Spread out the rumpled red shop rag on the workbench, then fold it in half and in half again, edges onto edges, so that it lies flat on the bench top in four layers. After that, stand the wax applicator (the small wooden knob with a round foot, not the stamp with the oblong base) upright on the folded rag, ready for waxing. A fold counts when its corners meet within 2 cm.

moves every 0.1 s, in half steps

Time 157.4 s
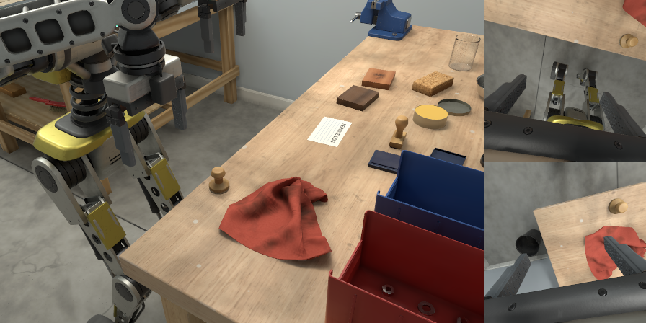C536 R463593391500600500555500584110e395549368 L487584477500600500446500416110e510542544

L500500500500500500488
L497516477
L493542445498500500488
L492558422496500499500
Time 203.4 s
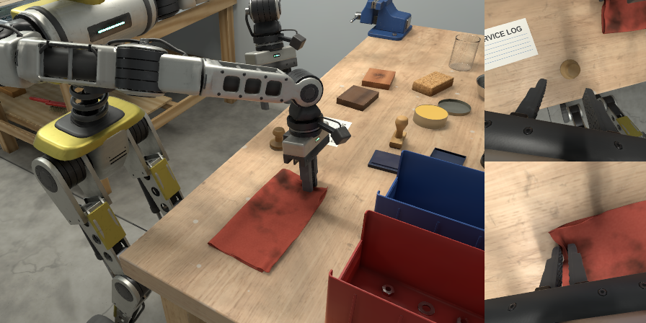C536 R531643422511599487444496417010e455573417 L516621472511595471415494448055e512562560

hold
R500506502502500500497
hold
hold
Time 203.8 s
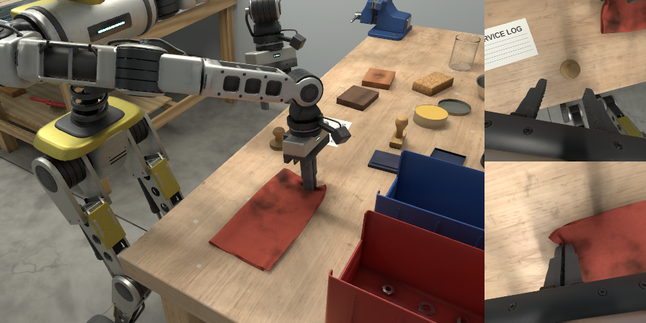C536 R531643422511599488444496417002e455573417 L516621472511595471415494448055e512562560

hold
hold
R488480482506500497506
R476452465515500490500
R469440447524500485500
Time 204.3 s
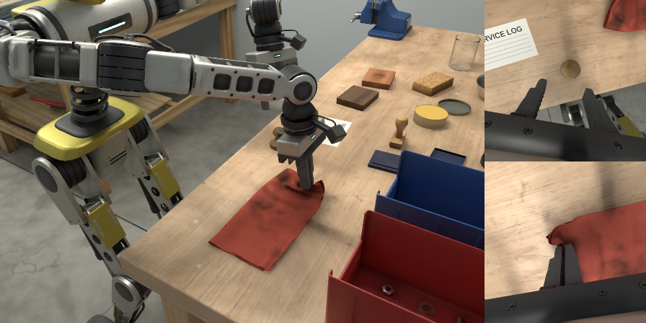C536 R528638418514599492444502417003e452568408 L516621472511595471415494448055e512562560

R463448445526498483500e434458392
R459460440529498482500e423472397
R456470434531498482500
R453482427531498482500
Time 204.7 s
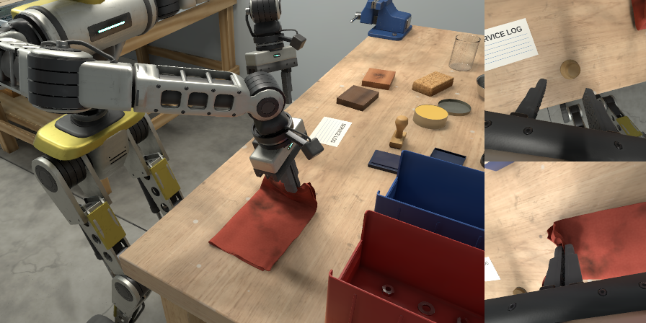C536 R519629403529594516448530420003e435562385 L516621472511595471415494448055e512562560

R449494425529498482500
R448506422529500482500
R448512420526500483500
R448522420522498485500
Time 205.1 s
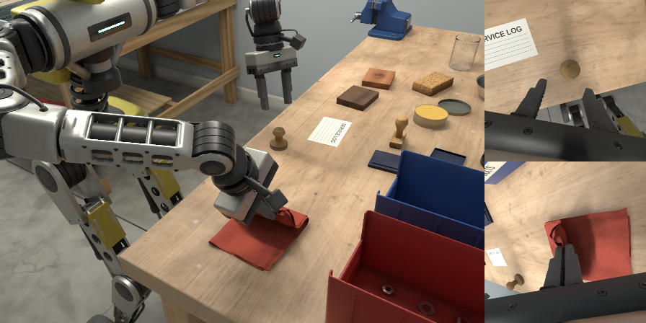C536 R507630386541585534454551428003e416570371 L516621472511595471415494448055e512562560

R453526427518498488500
R470520456511500493500
R490508485
hold
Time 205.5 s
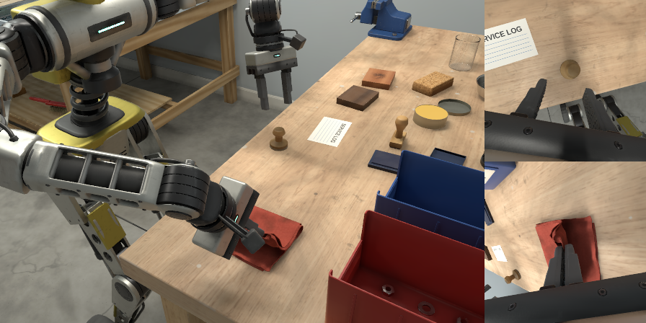C536 R502633378544580540456558432003e408576367 L516621472511595471415494448055e512562560

hold
R500500500
hold
hold
R493512491504500497500
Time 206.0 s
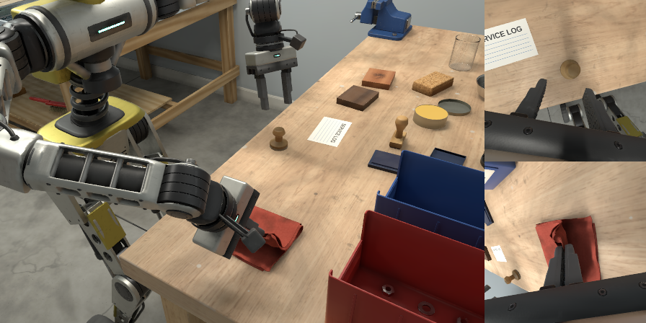C536 R502633378544580540456558432003e408576367 L516621472511595471415494448055e512562560

R488524482511500491500
R488532480513500492500
R492528487511500493500
R497518496
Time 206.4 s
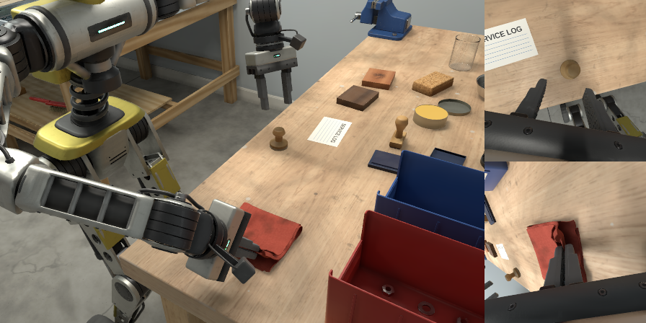C536 R500640375548574546459566437003e405581367 L516621472511595471415494448055e512562560

hold
R500500500
hold
hold
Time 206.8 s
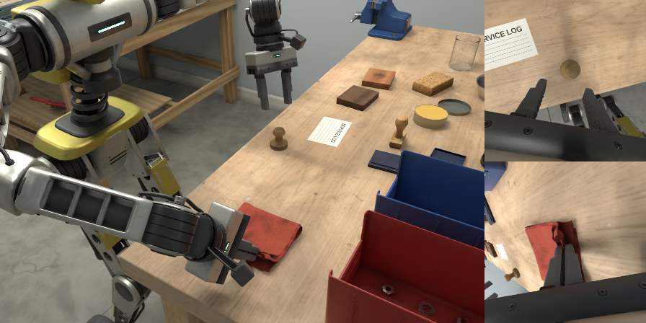C536 R500640375548574546459566437003e405582367 L516621472511595471415494448055e512562560

hold
hold
R500500500500500498513
hold
hold
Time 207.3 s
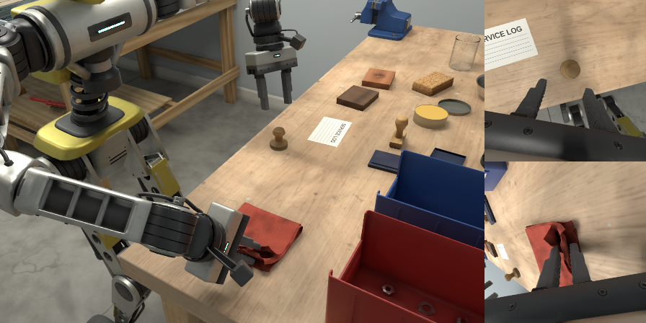C536 R500640375549574546460566437015e405582367 L516621472511595471415494448055e512562560

R495492491500500502500
R488480482497498506512
R485466480482492516500
R482454483464484530511
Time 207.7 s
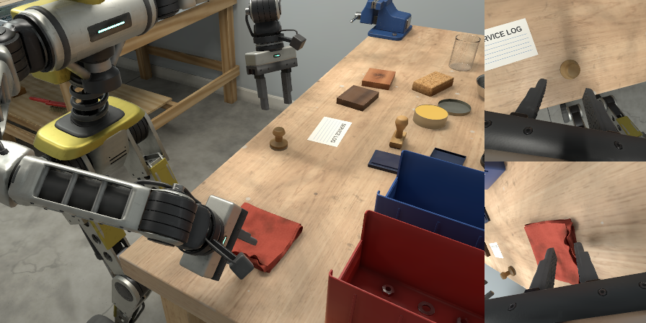C536 R497635372541582541458557429038e405578367 L516621472511595472415494448055e512562560

R487454492453472532500
R490466499454458528511
R491482505457446523500
R495488507461440519511e551464527
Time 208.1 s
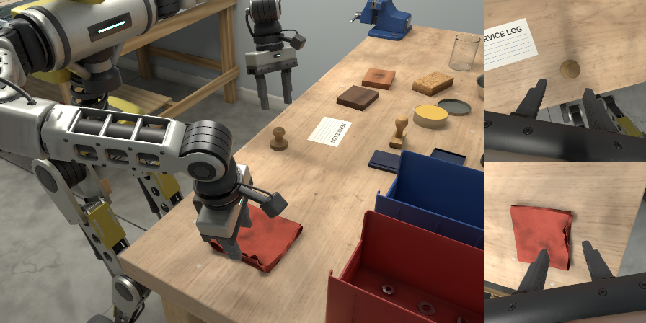C536 R495628372514597519478522405060e415567370 L516621472511595471415494448055e512562560

R497492510463436517500
R499494510466436516508
R499498510475432509500
R501500510490428503508
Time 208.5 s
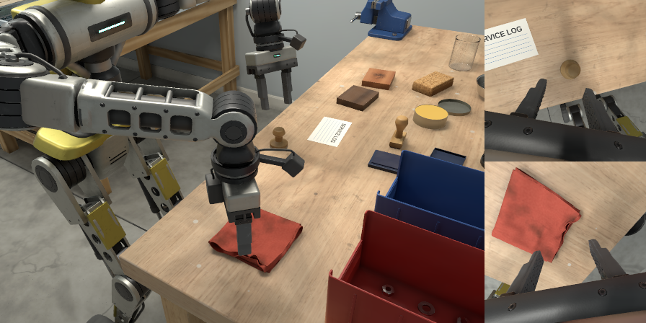C536 R494627374500600500527500404077e423562375 L516621472511595471415494448055e512562560

R501504510498426500500
R503506510500426498508
R501508510500424498500
R501508510502426500500
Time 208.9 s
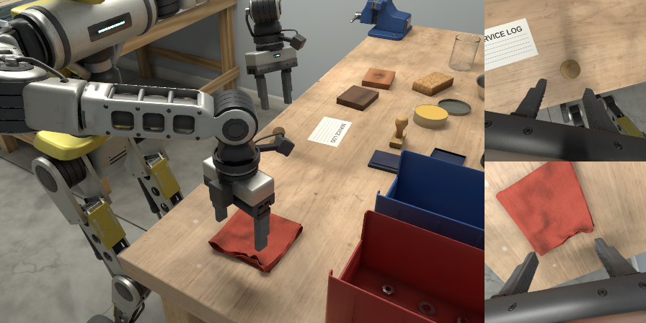C536 R495628376500600500574500433084e423563375 L516621472511595471415494448055e512562560

R501506508502448500500
R501502504500478500500
hold
R500500500500500500500
hold
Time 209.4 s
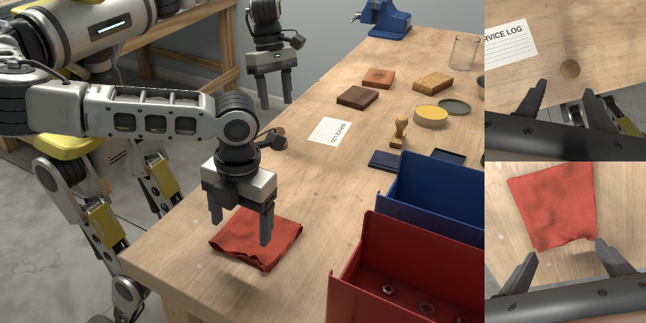C536 R495629377500600500584500446084e423564375 L516621472511595471415494448055e512562560

R500500500500500500490 L500500498
R496520501 L502506486
R490548503e493514495 L504516468
R488556502e495516495 L505518464
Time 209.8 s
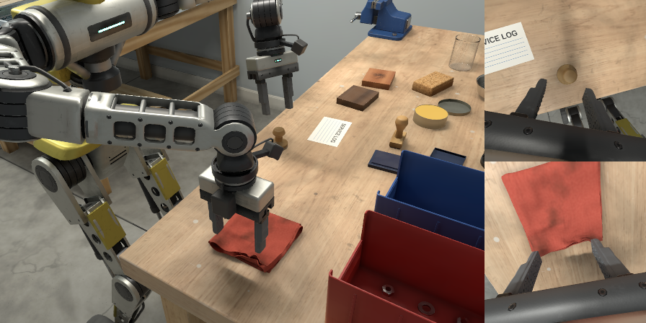C536 R493635377500600500584500446074e423566375 L516624468511595472415494448055e513562556

R494544501 L504514472
R498532502 L503510480
R500530502 L500510484
R500522500 L502508488
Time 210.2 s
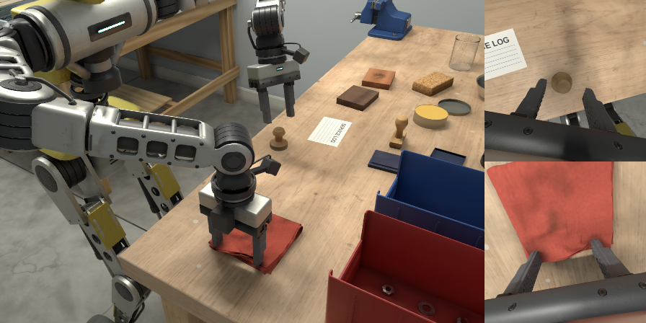C536 R493642377500600500584500446074e423569375 L517626464511595472415494448055e515563551

R500510500
L500500500
hold
hold
R496480497 L501516496
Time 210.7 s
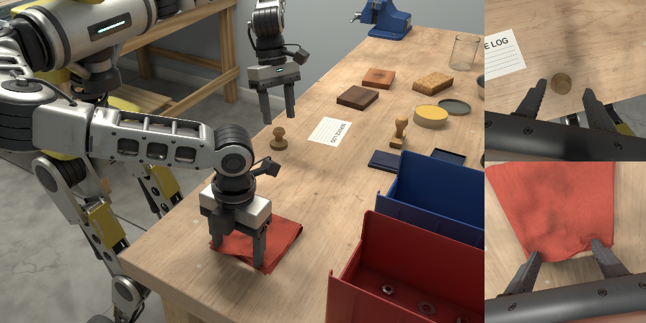C536 R493642377500600500584500446074e423570375 L517626463511595471415494448055e515563550

R493448493498500502500 L499540490498498502497e504510486
R476430481 L499546490
R454434470 L501536496
R437442459 L500528500
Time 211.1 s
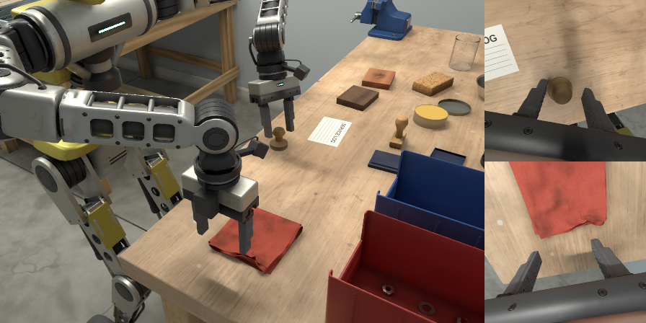C536 R486629372500600499584500446074e417563372 L517635462511595471415493447052e516566548

R433446457 L498526500
R452462469 L500518500
hold
R498498500
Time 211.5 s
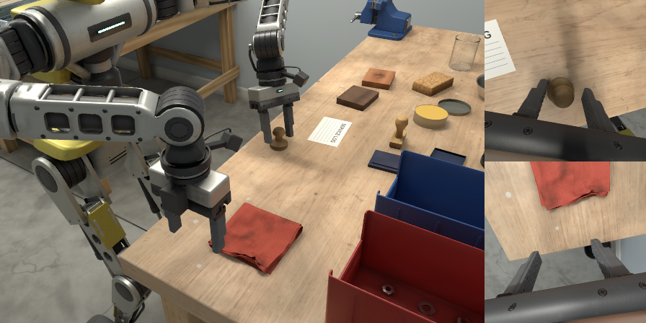C536 R478622367500600499584500446074e406560368 L517638462511595471415493447052e516568547

L500500500500500500495
R500500500
L500500500500500498495
hold
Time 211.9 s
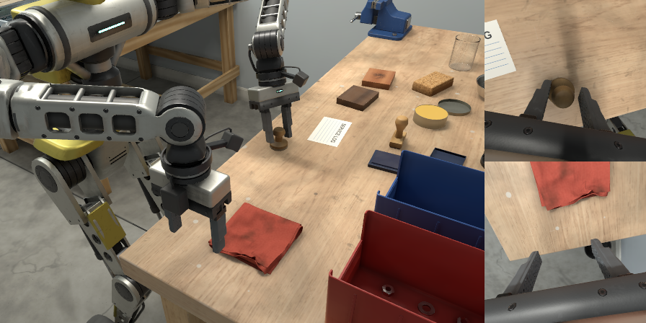C536 R478622367500600499584500446074e406560368 L517638462511595471415494447042e516568547

L500500500500502500495
hold
L500500500500500500495
hold
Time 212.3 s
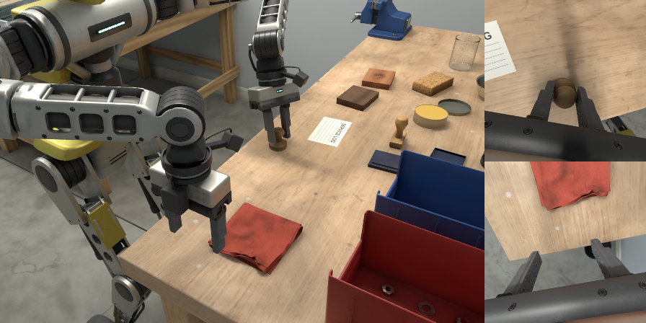C536 R478622367500600499584500446074e406560368 L517638462511595471415494448032e516568547

L500500500500500500495
hold
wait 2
R476490499500496498500 L499458492500500500495
R454480498502492498500 L495420477
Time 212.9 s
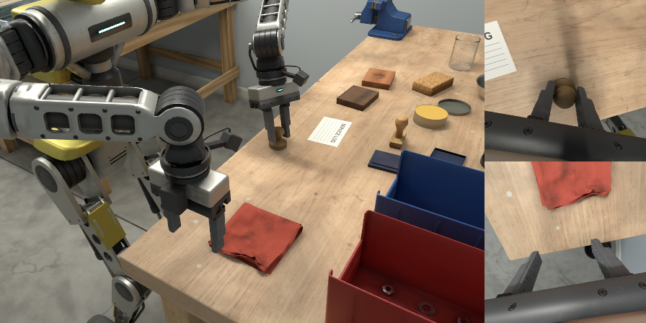C536 R477622367500600499584500446074e404560367 L517637462511595471415494447030e516566547

R448476497502492500500 L487430444
R456480498500492500500 L483468413
R462482497500492500500 L481490397e506488396
R462482499500492500500 L478496394e498490395
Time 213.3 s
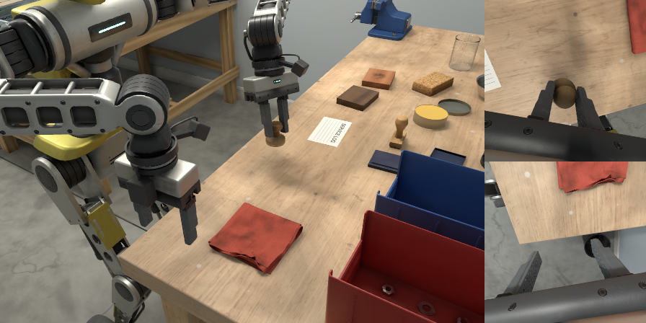C536 R466617367501600500588499452074e394559365 L514625445511595471415494448030e518562531

R462482499500492500500 L480496394e490496394
R462482499500492502500 L480500394e483502399
R462482499502492502500 L480500394
R462482499502492500500 L479498396
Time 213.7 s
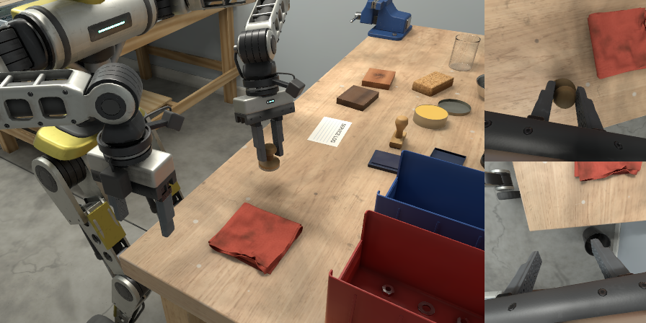C536 R458613366500600500591500458074e386558364 L509625422511595471415494448030e514562508

R460482499500492500500 L479498396
R460482497500492500500 L480498394
R462482497500492500500 L482498395
R462482499500492502500 L483504399
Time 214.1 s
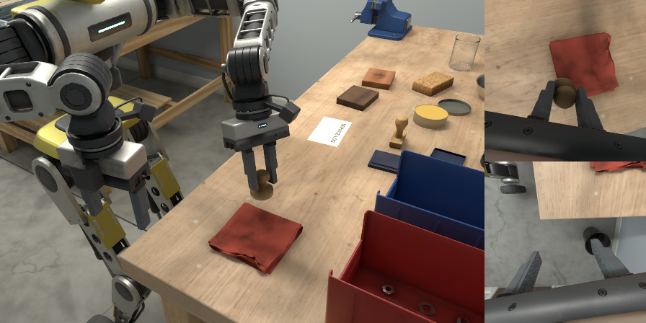C536 R449609366501600500593499463074e377559365 L505625399511595471415494448030e503565487

R464482499500492502500 L487518418
R468486500500494500500 L489536442
R476490499500496500500 L498544471
R484492500 L501544492
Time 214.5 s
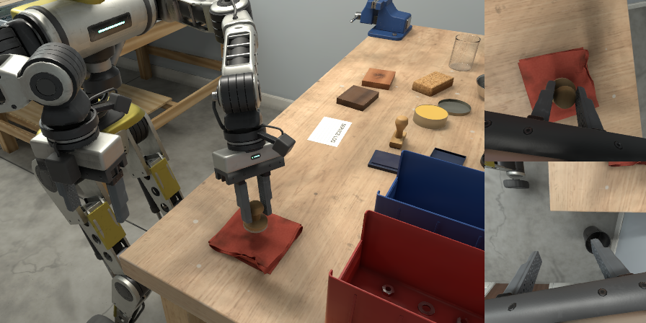C536 R442606366500600500595499468074e371560365 L502631386511595471415494448030e492571474

R492494501500498500500 L504536501
R494496499 L502528500
hold
L500504500
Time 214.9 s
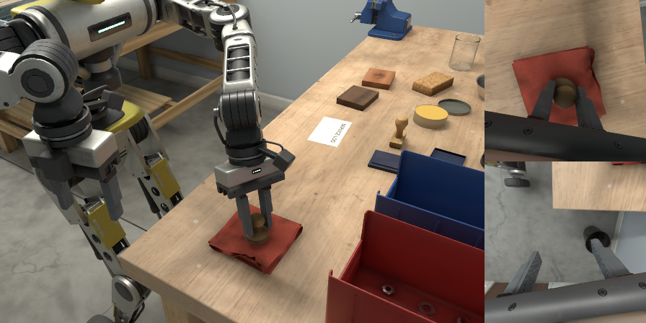C536 R441605366501600500595499469074e369560365 L502637386511595471415494448030e491575473

hold
hold
L500500500500500500522
hold
hold
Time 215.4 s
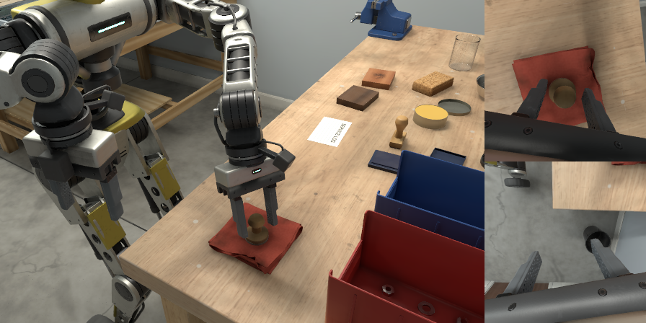C536 R441605366500600500595499468074e369560365 L502637386511595471415494448052e491575473

hold
L500494502
L499460510
L497426522500500500503
